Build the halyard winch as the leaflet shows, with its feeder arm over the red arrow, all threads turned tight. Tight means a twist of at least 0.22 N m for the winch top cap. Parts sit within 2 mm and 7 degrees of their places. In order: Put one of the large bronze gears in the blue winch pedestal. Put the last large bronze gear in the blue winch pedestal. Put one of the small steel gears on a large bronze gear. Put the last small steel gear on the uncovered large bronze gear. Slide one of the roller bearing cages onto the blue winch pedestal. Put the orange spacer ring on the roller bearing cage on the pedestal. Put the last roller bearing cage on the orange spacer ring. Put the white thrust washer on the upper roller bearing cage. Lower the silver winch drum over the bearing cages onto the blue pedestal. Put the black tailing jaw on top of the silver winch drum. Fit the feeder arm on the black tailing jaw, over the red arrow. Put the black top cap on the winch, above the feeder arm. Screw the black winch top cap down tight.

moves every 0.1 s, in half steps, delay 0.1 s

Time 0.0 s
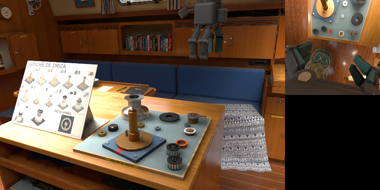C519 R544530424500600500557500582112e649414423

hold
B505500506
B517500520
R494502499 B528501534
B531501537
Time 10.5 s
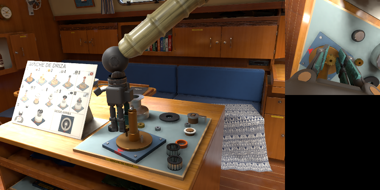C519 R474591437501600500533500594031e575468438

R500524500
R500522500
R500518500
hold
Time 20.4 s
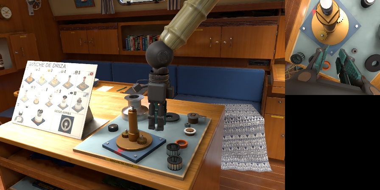C519 R510587436495600501518500598033e599446445

R555494555500462496500e560510562
R553496554500462496500e560510558
R555498555500462496500
R558498559500464496500
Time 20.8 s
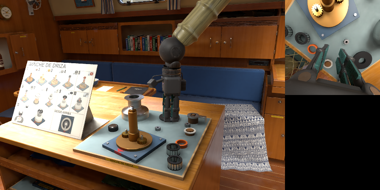C519 R521586447497600500492500600033e609447456

R554504557500468496500
R549514550502474496500
R534522535501480498500e528518528
R518524518501488498500e512520520
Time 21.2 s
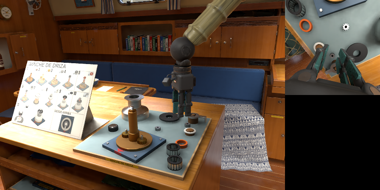C519 R532588458500600500469500595033e621450465

R507520508501494498500
R504514502
hold
hold
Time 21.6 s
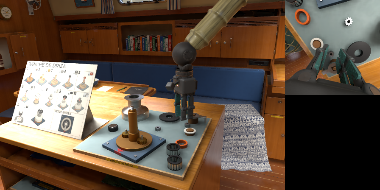C519 R534592460501600500465501594033e623454468

hold
R498500499
R498500499500498500500
hold
hold
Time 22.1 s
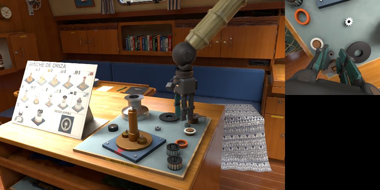C519 R534592460501600500465501594033e622454468

R501516498
R498532499
R498536499
R500534500
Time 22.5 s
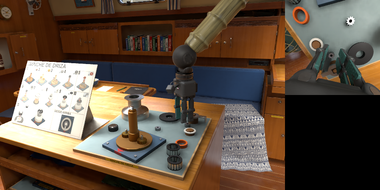C519 R533596460500600500465501594033e619457469

R501526498
R501516498
R501508498
hold
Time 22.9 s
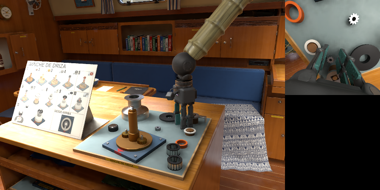C519 R534601460501600500465500594033e617458469

hold
R500500500500500500484
hold
hold
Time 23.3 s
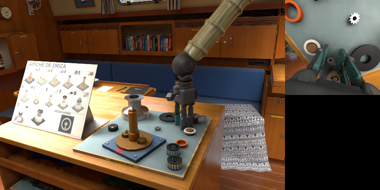C519 R534602460501600500465501593022e617459469

R501498498
hold
R501498498500500500493
R500500500500500500504
hold
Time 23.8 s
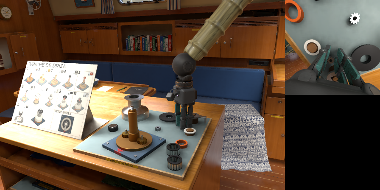C519 R534602460500600500465501593022e617458469

hold
hold
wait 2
R496484498500502500500
R490472497e507490499
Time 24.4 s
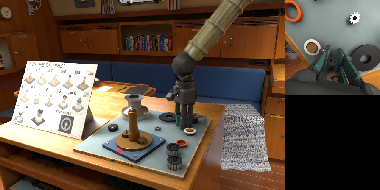C519 R533601460500600499465501594022e618458468

R466470492502508501500e488496492
R438478489502514501500e463502481
R416480484500522500500
R408480482500528500500
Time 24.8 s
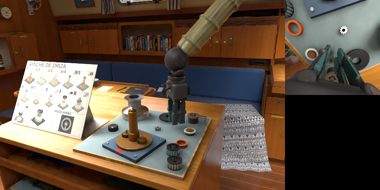C519 R521595458500600500475500597022e611458465

R407478484500532500500
R410478483500534500500
R412478484502534501500e441514461
R414480483502534501500
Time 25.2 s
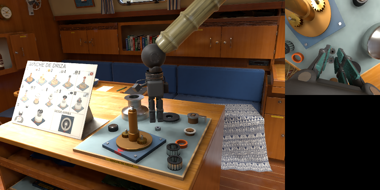C519 R501590455501600500500500600022e596460456

R415480481501536503500
R415478477501534503500
R417476469500532500500
R423476463500530500500
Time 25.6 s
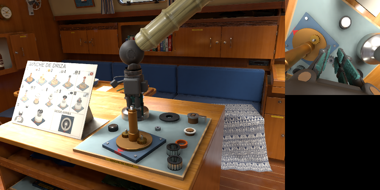C519 R482585450501600500526500596022e584464445

R444482456502524501500
R471488451502516501500e478496468
R489496461499510502500e489496483
R498506474499506502500e492498489
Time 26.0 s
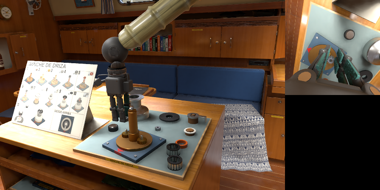C519 R474583441501600500539499592022e577464438

R498512486500504500500
R498512495500502500500
hold
R502500501
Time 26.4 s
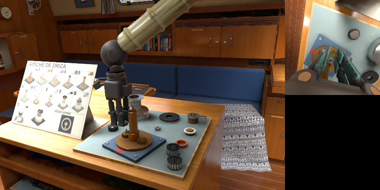C519 R474585438500600500541500591022e576465436

hold
hold
hold
R504510497
R507520495
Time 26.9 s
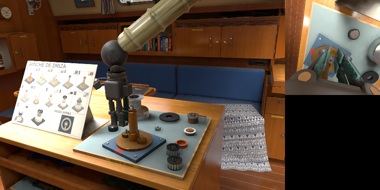C519 R474585438500600500541500591022e576465437

R506520496
R503516499
R501514498
R501516498
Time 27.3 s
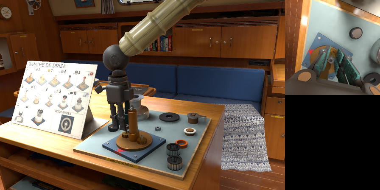C519 R475590438500600500541500591022e575466437

R500518500
R500516500
hold
hold
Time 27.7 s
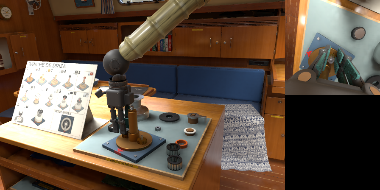C519 R475593438500600500541500591022e574468437

hold
hold
R501500498500500500510
R501500498500500500507
hold
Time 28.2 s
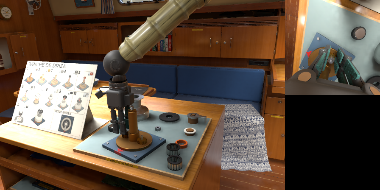C519 R475593438500600500541500591027e574468437

hold
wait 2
R500482500
R500466504
R503460520
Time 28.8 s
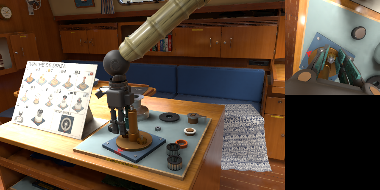C519 R475592438500600500541500591029e574467437

R508470538
R523490552501500503500e528494532
R543508556e538490540
R569514545501500503500e548474538
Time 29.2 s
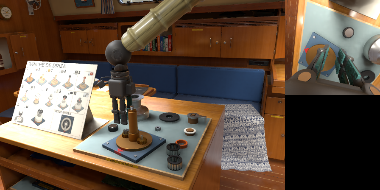C519 R478587447499600500541500591029e581464443

R588514530503500504506e555460533
R596514515503500504500e559456526
R593514512503500504500e554458521
R580514510501500503500
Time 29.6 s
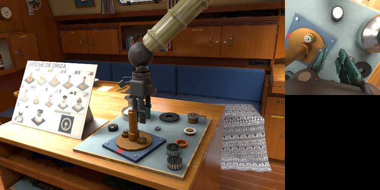C519 R497590453496600502541500591035e594455449

R566514507
R545518505500500500500
R524518501
R512518499
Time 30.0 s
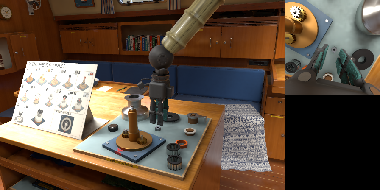C519 R510594454494600502541500591035e598451451

R504514500
hold
hold
hold
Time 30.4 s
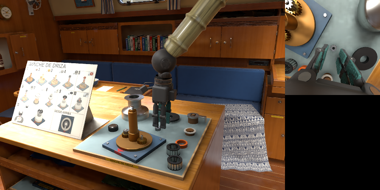C519 R511596454494600502541500591035e598452451

hold
hold
R501514498
R501528498
R500528500
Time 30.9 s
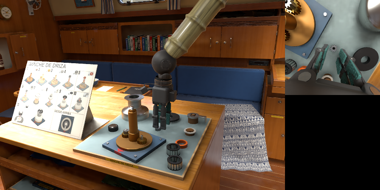C519 R511598454495600502541500591035e597453451

R498518499
hold
hold
R500500500502500501482
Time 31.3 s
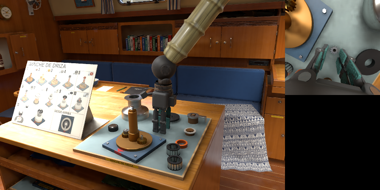C519 R511601454494600502541500591035e595455451

hold
hold
hold
hold
R500498500500500500493
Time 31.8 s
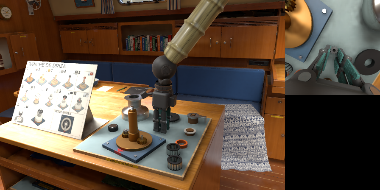C519 R511602454494600503541500591022e595455450

R500498500500500500504
hold
R501500498
hold
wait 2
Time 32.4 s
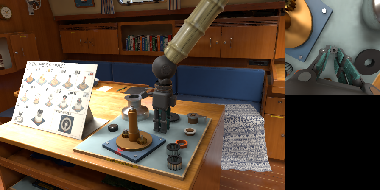C519 R511601454494600503541500591022e595455450

R497482492
R491466482
R482458457e499478479
R473456430
